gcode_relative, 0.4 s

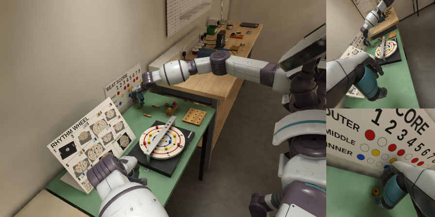R 1006 -270 50, -1 -1 -100, 94 -35 0, 41, tips 21 28 153, 33 88 155, 9 89 154. L 598 388 215, 1 0 -100, -42 91 0, 42, tips 22 -27 153, 34 -89 154, 9 -89 154. Base. Camera 246 748 923, 39 -70 -60, -89 -46 -4

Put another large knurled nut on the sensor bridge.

T1 G91 G1 X0.9 Y0.7 Z-3.7 A0.0 B0.0 C0.0 S40.6
